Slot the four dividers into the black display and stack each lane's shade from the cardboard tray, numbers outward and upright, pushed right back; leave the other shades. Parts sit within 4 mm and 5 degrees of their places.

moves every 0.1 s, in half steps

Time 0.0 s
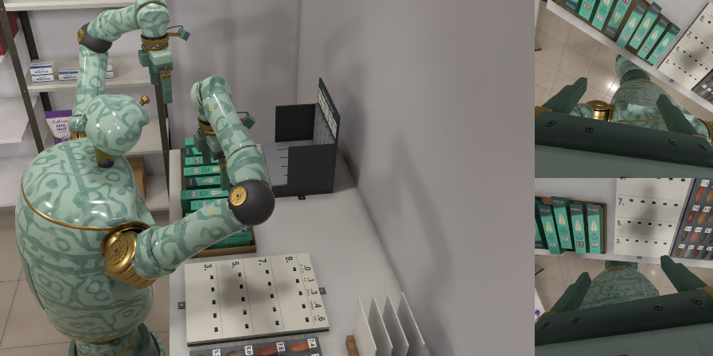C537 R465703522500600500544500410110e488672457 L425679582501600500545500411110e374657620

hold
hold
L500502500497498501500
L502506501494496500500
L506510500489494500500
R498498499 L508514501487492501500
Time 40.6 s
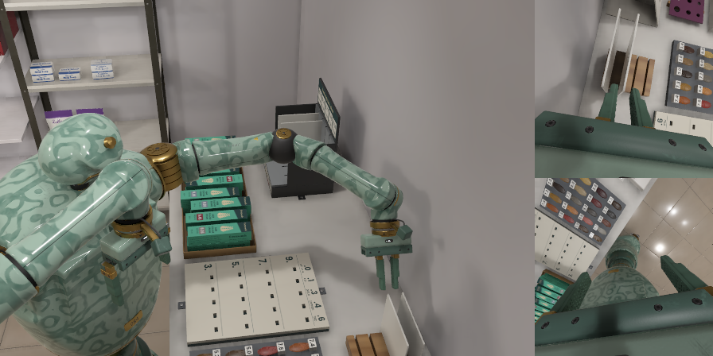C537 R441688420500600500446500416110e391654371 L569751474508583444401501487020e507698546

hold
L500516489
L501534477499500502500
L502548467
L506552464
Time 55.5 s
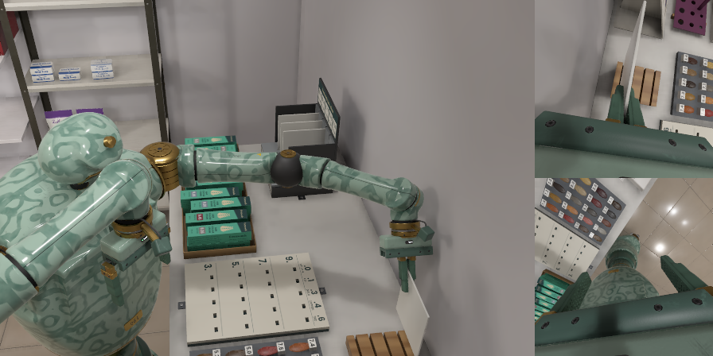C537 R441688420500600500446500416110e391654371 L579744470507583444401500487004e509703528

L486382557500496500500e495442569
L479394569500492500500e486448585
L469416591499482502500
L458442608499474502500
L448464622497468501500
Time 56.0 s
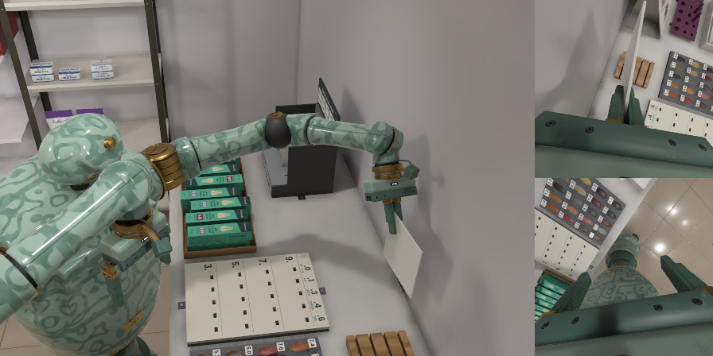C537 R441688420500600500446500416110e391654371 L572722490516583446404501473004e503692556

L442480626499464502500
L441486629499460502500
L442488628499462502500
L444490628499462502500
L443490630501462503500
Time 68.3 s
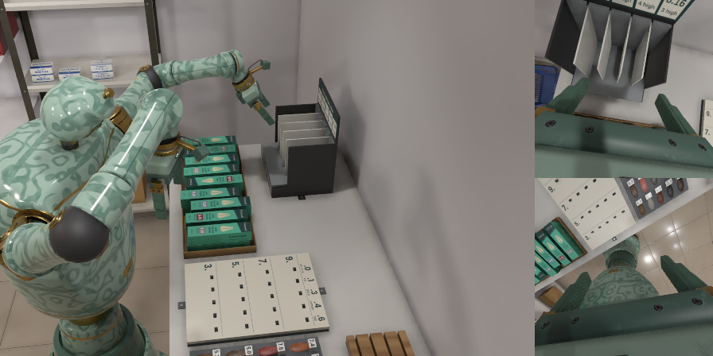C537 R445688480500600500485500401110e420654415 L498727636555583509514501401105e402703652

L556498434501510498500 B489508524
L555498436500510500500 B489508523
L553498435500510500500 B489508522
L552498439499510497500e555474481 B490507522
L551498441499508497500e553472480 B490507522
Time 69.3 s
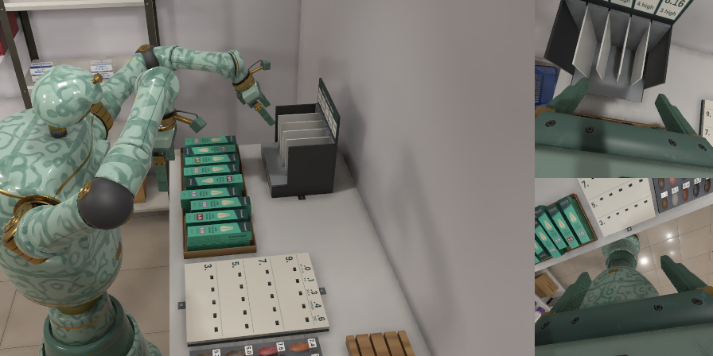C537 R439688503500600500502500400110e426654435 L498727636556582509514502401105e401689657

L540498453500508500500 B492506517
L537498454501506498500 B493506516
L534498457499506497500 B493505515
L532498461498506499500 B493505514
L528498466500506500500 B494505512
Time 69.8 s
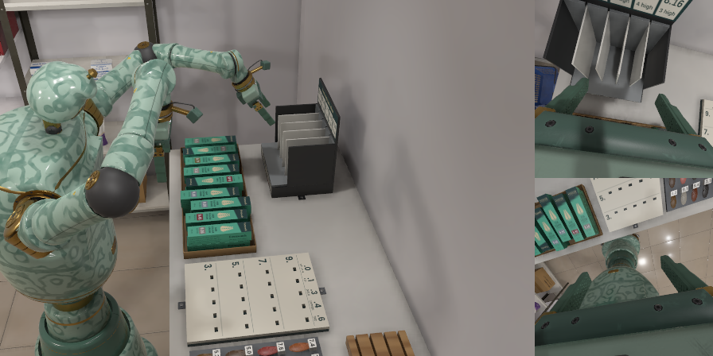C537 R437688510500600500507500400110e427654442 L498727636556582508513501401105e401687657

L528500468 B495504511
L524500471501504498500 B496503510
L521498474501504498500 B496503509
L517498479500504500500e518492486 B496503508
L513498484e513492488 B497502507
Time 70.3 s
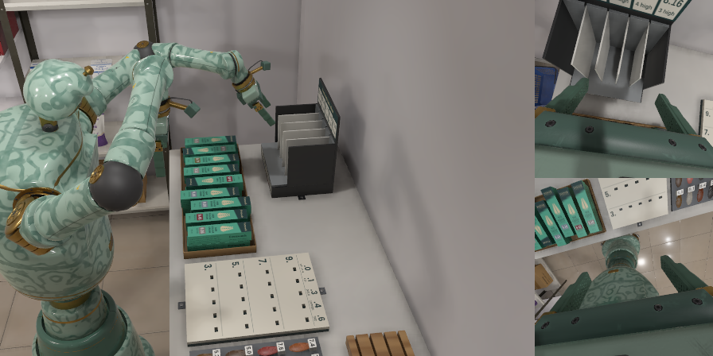C537 R435688515500600500511500401110e428654447 L498727636556582509513501401105e400685656

L510498485500502500500e513494490 B498502505
L510500487500502500500 B498502504
L507498494
L501500498
hold
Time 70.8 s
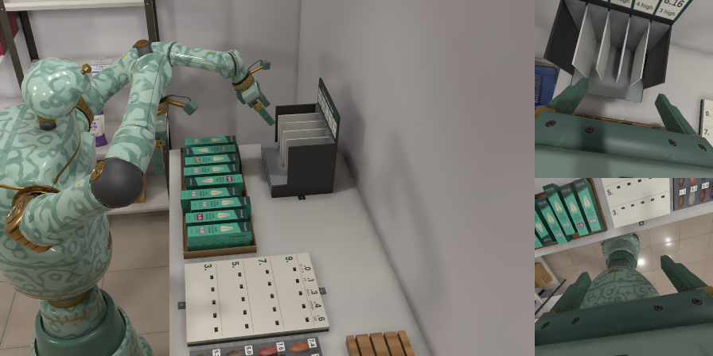C537 R433688518500600500513500401110e428654448 L498727636556582508513501401105e400685655

hold
hold
hold
hold
Re500500500 Le503520503
L499500497e505538504
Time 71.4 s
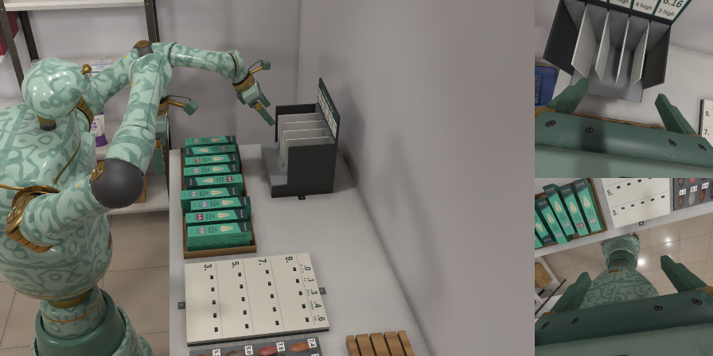C537 R434688517500600500513500401110e428654448 L498727636556582509513501401105e400686656

Le507542503
Le508542501
L500500500500500500500e509546499
L501500498e510544497
Le511546494
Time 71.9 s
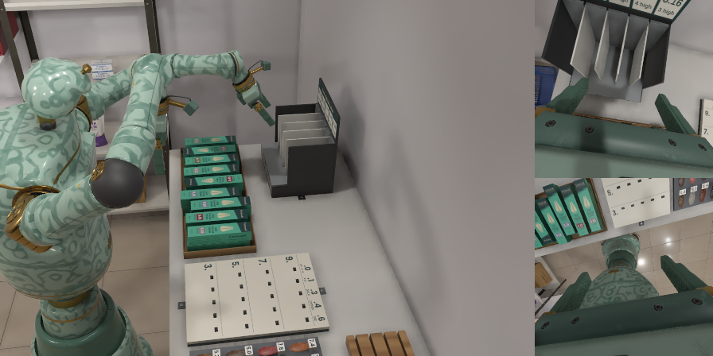C537 R434688517500600500513500401110e428654448 L498727636556582509513501401105e403698656

L499500497e509544493
Le510542491
Le511538489
L500500500500500500500
hold
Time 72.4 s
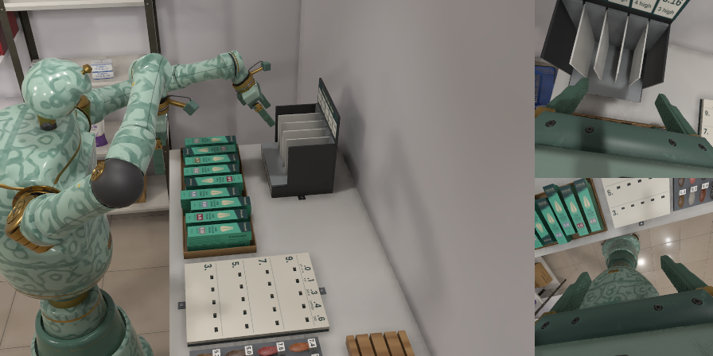C537 R434688517500600500513500401110e428654448 L498727636556582509513501401105e405708654

hold
hold
hold
R498508484 L486508499499500502460
R497518464 L467518496499500502460
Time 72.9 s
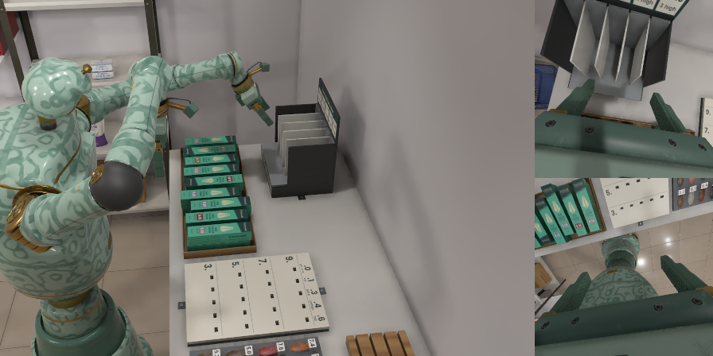C537 R434690515500600500513500401110e428655447 L496728636555583509514501401073e404708654

R497530443 L446532490499500504464
R495540425 L428544487498500506500
R495544414 L411556485499500508500
R494548410 L395564483498500510500
R493548407 L389568482498500510500
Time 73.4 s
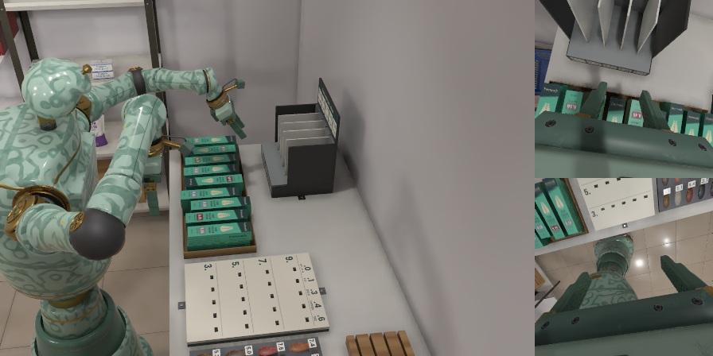C537 R433702493500600500513500401110e422665426 L473742632551586508514501401052e389712663

R493548407 L387570482496500511500
R496546412 L389570482496500511500
R496542423 L393568484498500510500
R497530443 L404560486498500510500
R497518463 L423548487499500508500
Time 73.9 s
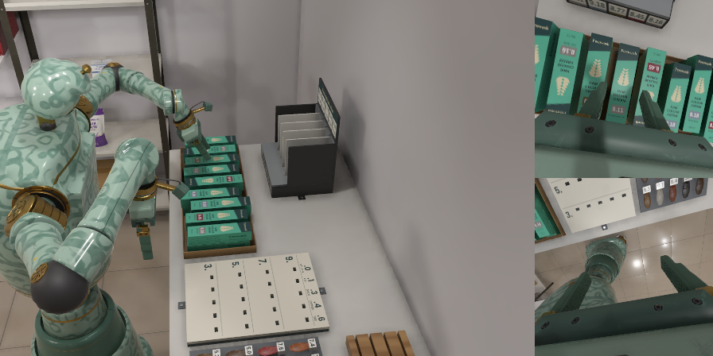C537 R432713473500600501513501401110e408679408 L445760627544590506514500401052e368711670

R498508482 L445536492498498506500
R500502494 L465522495499500504500
L484510498
L494504500499500502500
hold
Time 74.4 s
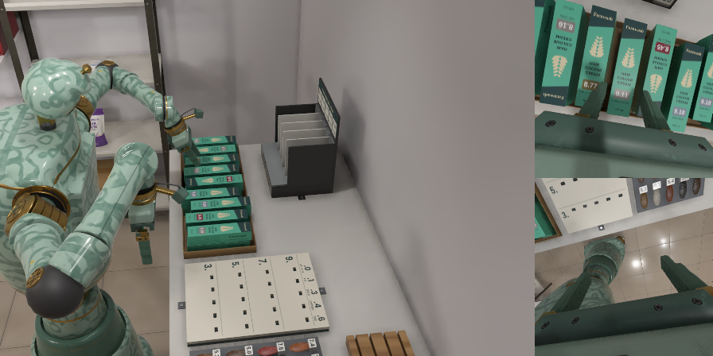C537 R432713471500600500513500401110e407681407 L439764626542591506514500401052e363710671

hold
L499514497502498501500
L495528496504498500500
L496532499
L498530499
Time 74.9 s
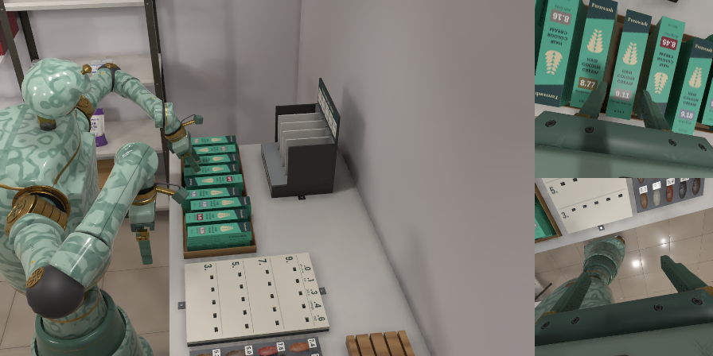C537 R432713471500600500513500401110e407680407 L438770625542590508515501401052e364712670

L498530499
L498530499
L498528499500498500500
L498526499
L498516499500500500500
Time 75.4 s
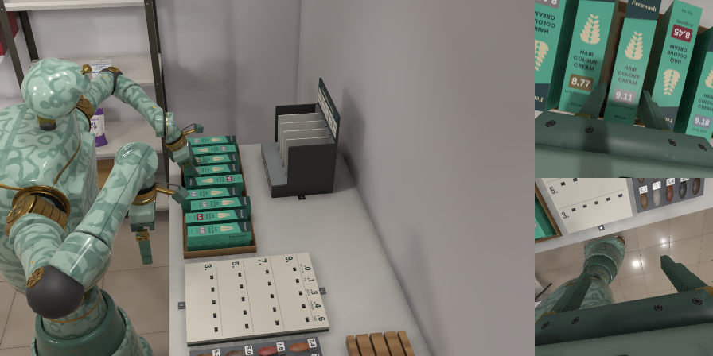C537 R432713471500600500513500401110e407680407 L438778625542591508516501401052e365715670

L500504500500500500460
L500500500500500500460
L500500500500500500460
L500500500500500500490
L500500500500500500490
L500500500500500500490
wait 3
L500482500
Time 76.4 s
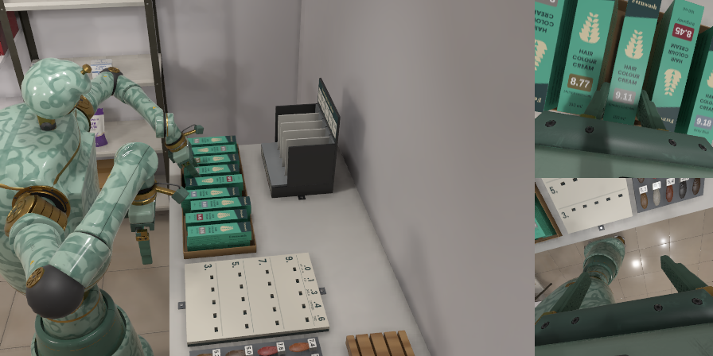C537 R432713471500600500513500401110e407680407 L438778625542591508516502401043e365715670

L500460500
L500442504
L503436510
L508454529
L514478553
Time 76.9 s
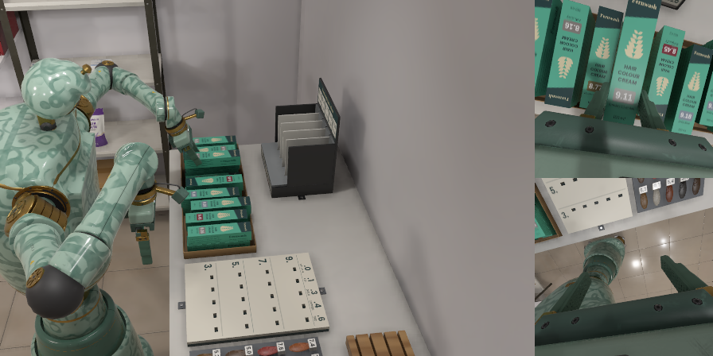C537 R432713471500600500513500401110e407680407 L440765630541591508515502401043e362710671

L523492580498502499500
L528498603
L532500616
L536500617
L546502597501500496500
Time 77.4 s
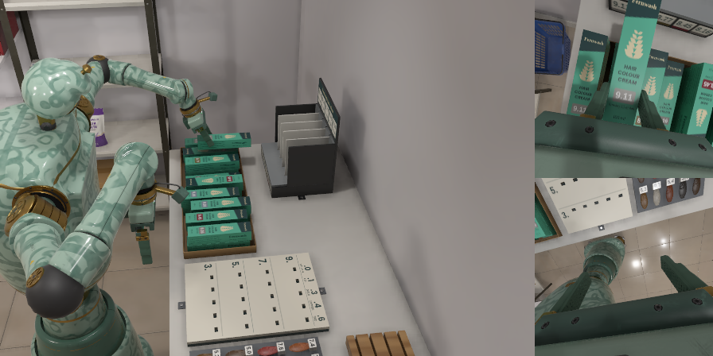C537 R432713471500600500513500401110e407680407 L448765658541591506514501401043e356705671

L558502572
L568500541
L574500520e568526490
L561500509e560520489
L542498503
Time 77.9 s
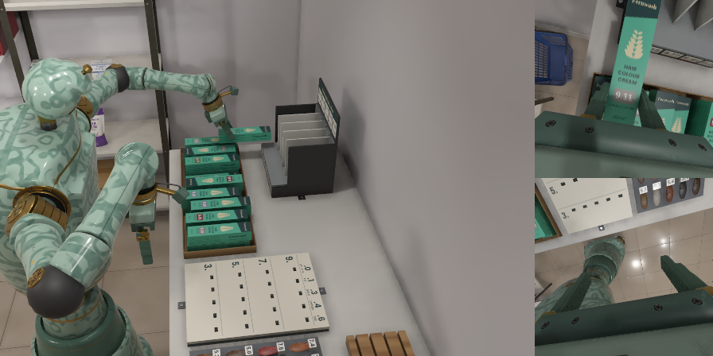C537 R432714471500600500513500401110e407681407 L465765668541591507514501401043e370712670

L519500501
L504498500
L501498498
hold
hold
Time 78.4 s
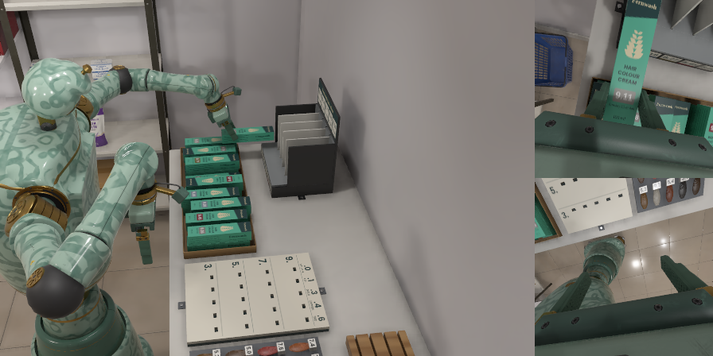C537 R432713471500600500513500401110e407681407 L467766668542591507514501401043e373713669

L504500500
L513502501
L525502501502500501500
L537500504
L551498507
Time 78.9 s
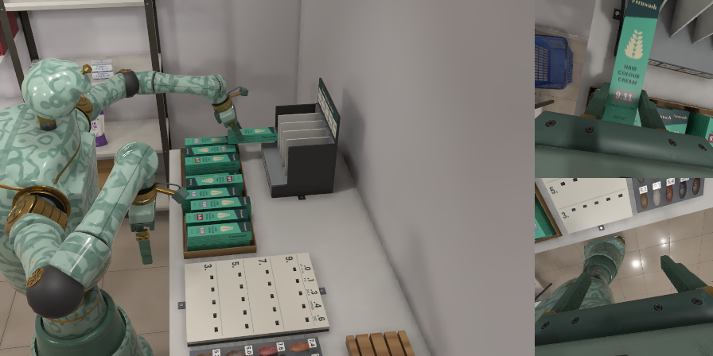C537 R432713471500600500513500401110e407681407 L474766669541591507514502401043e378715667

L561498509
L564504508
L559514508
L545524507
L528532505
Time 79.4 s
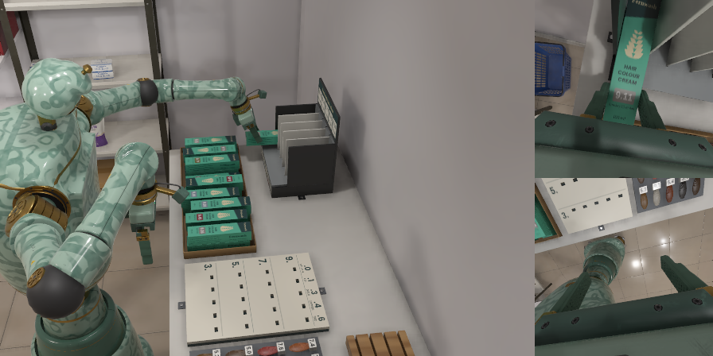C537 R432713471500600500513500401110e407680407 L489771671541591507514501401043e394719659

L516532502
L506524500
L500512500
hold
hold
hold
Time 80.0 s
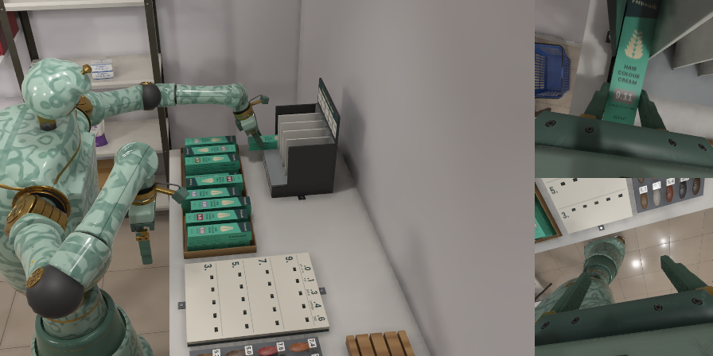C537 R432713471500600500513500401110e407681407 L490775671541591508514502401043e397722657

L500500500500500500510
hold
hold
hold
L496496499
L482488497
